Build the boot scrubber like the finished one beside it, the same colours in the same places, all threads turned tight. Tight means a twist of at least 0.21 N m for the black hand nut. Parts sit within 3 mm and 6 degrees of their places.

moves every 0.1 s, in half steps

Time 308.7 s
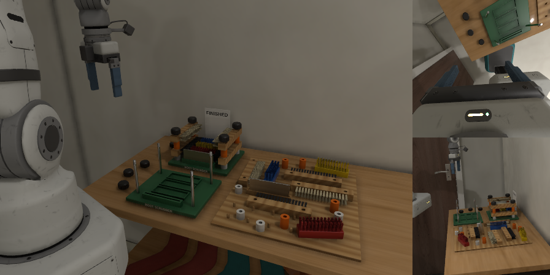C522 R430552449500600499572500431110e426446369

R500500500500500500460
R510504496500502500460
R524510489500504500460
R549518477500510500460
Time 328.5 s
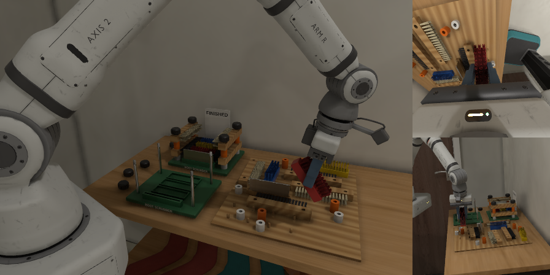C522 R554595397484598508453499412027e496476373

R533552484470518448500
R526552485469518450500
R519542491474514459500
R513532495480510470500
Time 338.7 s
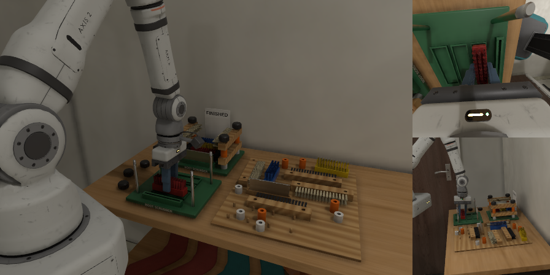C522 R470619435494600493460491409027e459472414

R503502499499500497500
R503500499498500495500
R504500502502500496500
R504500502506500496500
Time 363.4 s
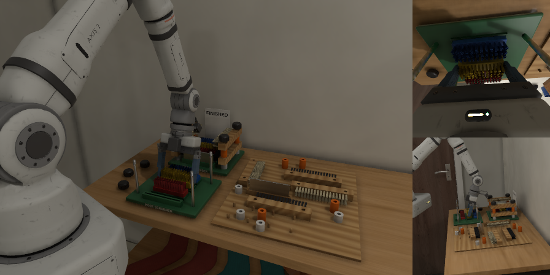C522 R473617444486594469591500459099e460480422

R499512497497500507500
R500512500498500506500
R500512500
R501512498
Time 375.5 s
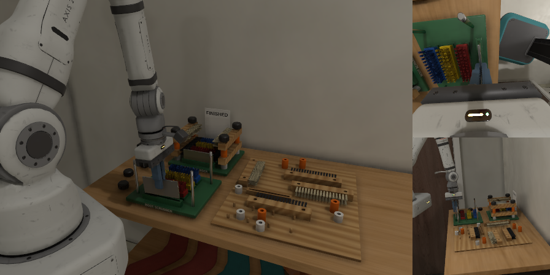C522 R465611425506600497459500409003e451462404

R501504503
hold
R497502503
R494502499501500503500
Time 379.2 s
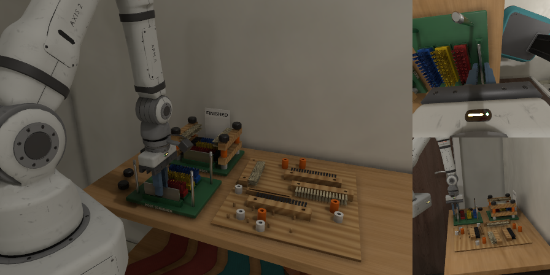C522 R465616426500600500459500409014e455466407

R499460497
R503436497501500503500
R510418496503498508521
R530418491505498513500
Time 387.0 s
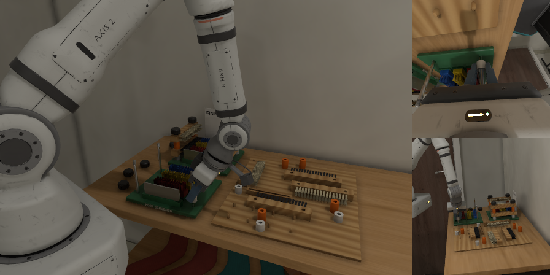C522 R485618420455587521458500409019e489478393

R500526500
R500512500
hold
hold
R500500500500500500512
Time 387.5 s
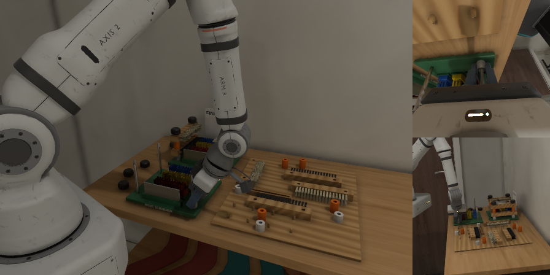C522 R485621420455587521458500409019e491480394

hold
R500498500
hold
hold
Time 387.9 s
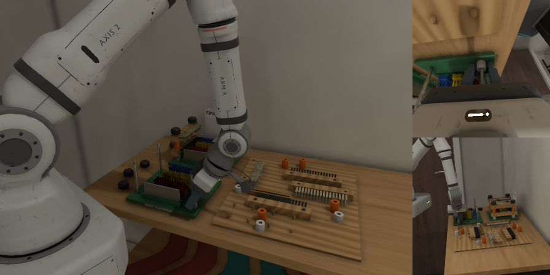C522 R485621420455587521458500409031e490480394

hold
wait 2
R500480500
R500456500
R498428499
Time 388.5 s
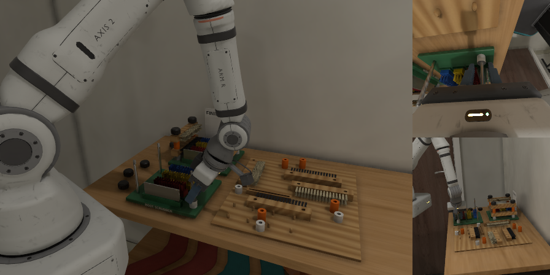C522 R485614420455587521458500409031e488477393

R498410499500498500500
R500412496500486500500
R503428493500472500504
R519440486500458500500
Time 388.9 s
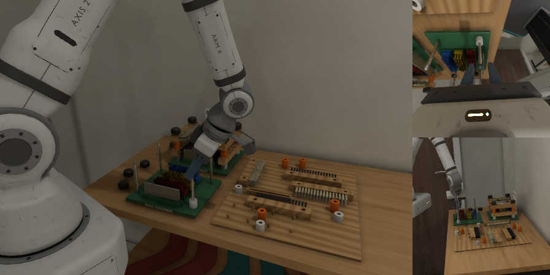C522 R486597419453587515471501404031e476465386

R536452476498450499500
R556474465498444499500
R570498458499438502500
R575520458499436502500
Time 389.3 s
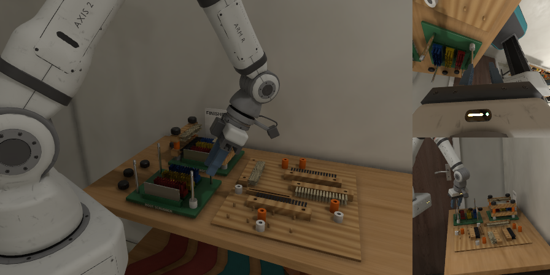C522 R499593411451587493515500401035e479466386

R572534459498436499500
R569542460498436499500
R567548461500438500500
R566554463500438500500
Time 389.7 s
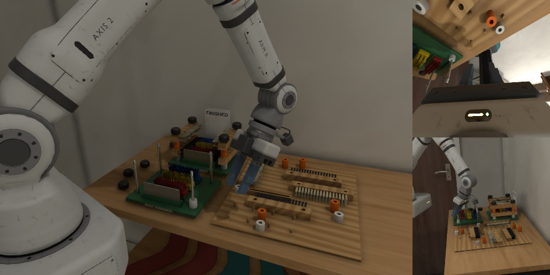C522 R514602403459587471558500419035e488476390

R562556466501436498500
R555558473501440498500
R544556479499448497500
R528546486499460497500
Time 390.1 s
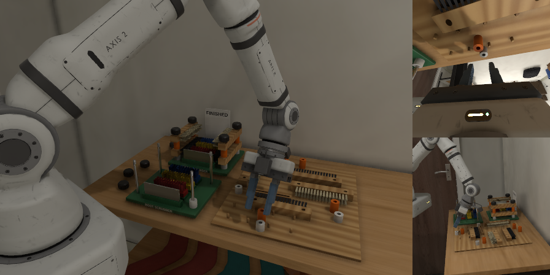C522 R525612398473587458584500446035e495485395

R514534493500472500500
R506518496500486500500
hold
hold
hold
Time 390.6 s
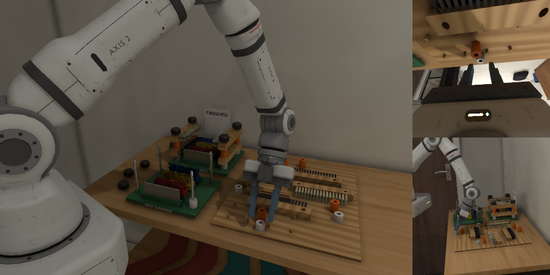C522 R527617397479587455590500457035e496488397

hold
R500510500
R500520500500502500500
R500524500
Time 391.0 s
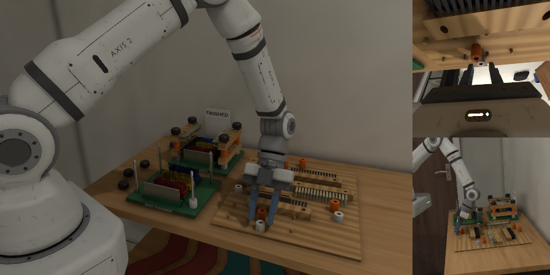C522 R527620397478587455590500456035e497489397

R500522500
R498516499
R500510500501500498465
hold
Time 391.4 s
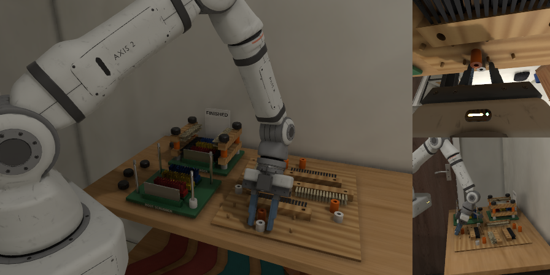C522 R527623397479587455590500456032e498492398

R500502500500498500500
hold
hold
hold
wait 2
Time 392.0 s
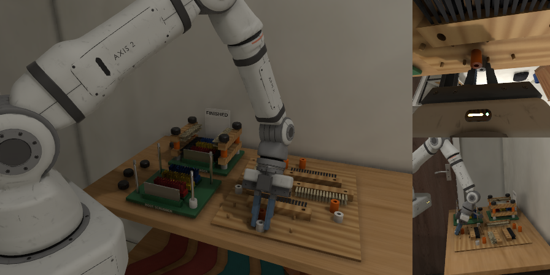C522 R527623397479587455590500457019e498492398

R500482500
R497460501500498500500
R490436504500494500500
R478424510500488500500
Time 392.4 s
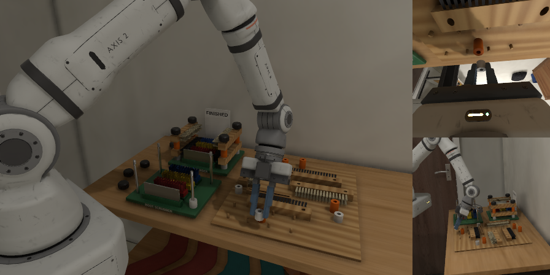C522 R525613397481587454592500460019e494486397

R455422524500482500500
R432426536499478502500
R416438545499476502500
R409450550500476500500
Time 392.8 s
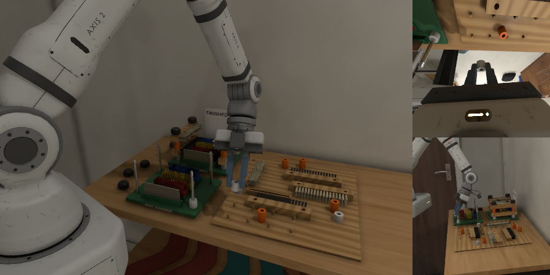C522 R513600404487587452597500474019e479472398

R404458552500478500500
R401464553499478502500
R401472553501478503500
R400478555501476503500
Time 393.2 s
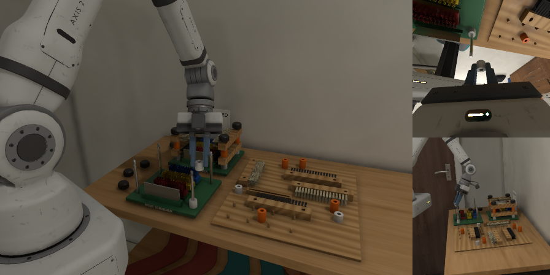C522 R489591417497587450600500494019e461464401

R400482555499476502500
R400484557500478500500
R400488557500478500500
R400492557501478503500
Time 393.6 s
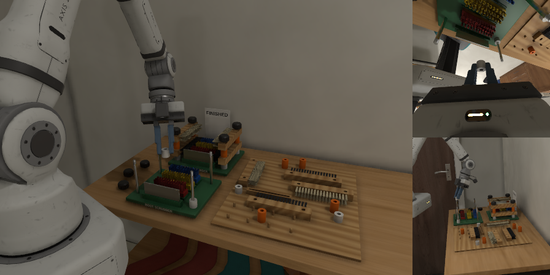C522 R467588429507587450599499512019e446462405

R403498554501478503500
R412504549500480500500
R425510542500484500500
R442514534501488503500
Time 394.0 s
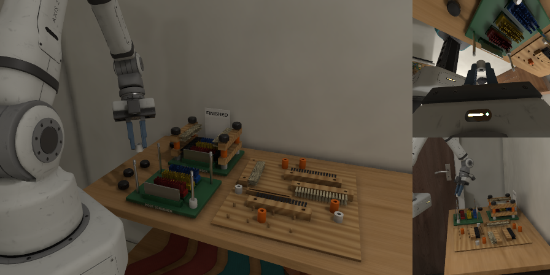C522 R449589438513587452597499526019e434463410

R462518523501490503500
R479518513
R491512507500498500500
R497504501
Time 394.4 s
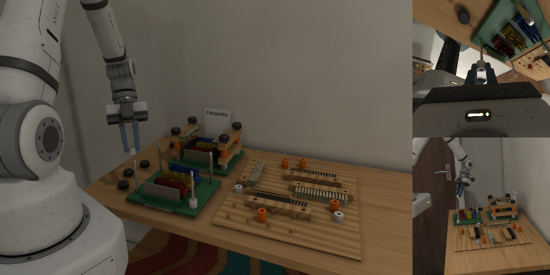C522 R445592441515587452596500529019e431465414

hold
hold
R504502491501500498500
R508504482502500496500
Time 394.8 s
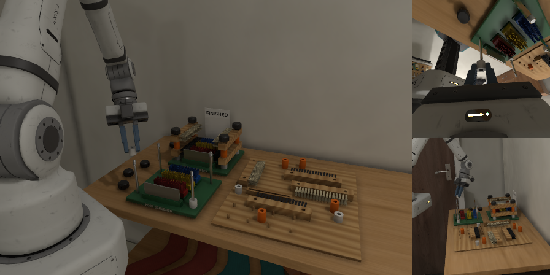C522 R445592440515587453596499529019e431465414

R508504477502500494500
R507504479502500494500
R503506488
R502508494
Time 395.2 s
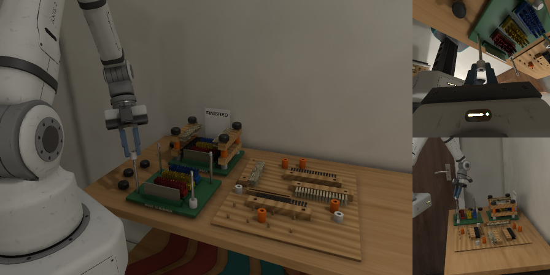C522 R446593436518587454596496529019e431464412

R503510499
R500512500
R497512501
R496512500
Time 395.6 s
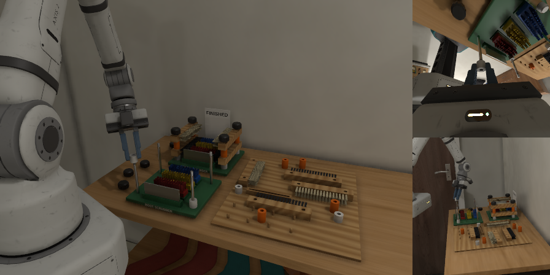C522 R447596436518587454595496529019e431465414

R498514499
R498516499
R498516499498500504500
R500520500498500506500
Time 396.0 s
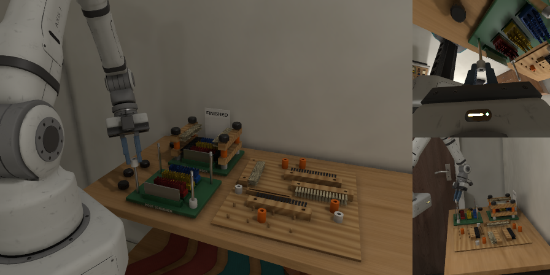C522 R447599436517587453595497530019e432467416

R500532500498500506500
R500546500498500504500
R502556501
R502562501
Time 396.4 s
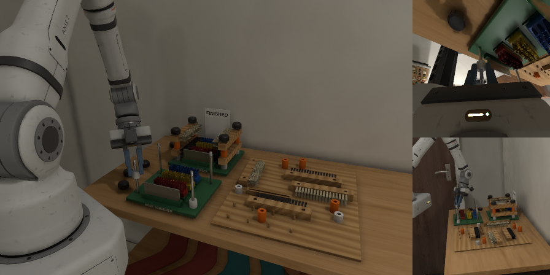C522 R447610436515587452596500530019e433473423

R500560500
R498554499
R500540500
R500526500
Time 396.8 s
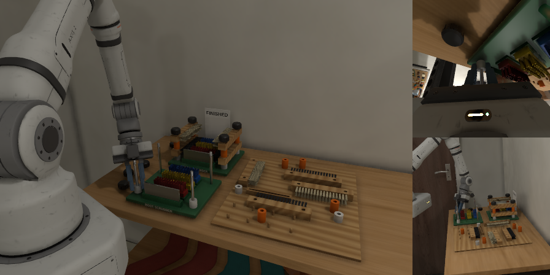C522 R447620436515587452596500530019e434482431

R500512500
hold
hold
R500500500499500502512
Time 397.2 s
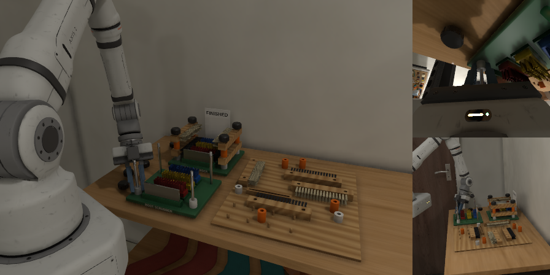C522 R447621436515587452596500530019e434483432

hold
R500498500
hold
hold
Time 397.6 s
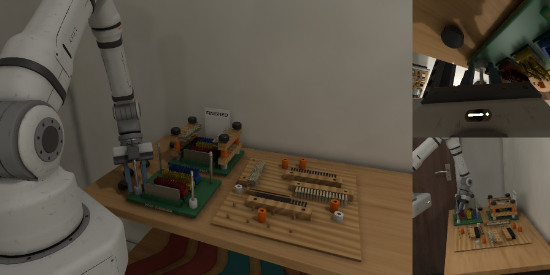C522 R447621436514587452596500530031e434483432

hold
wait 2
R500482500
R500458500
R499432497
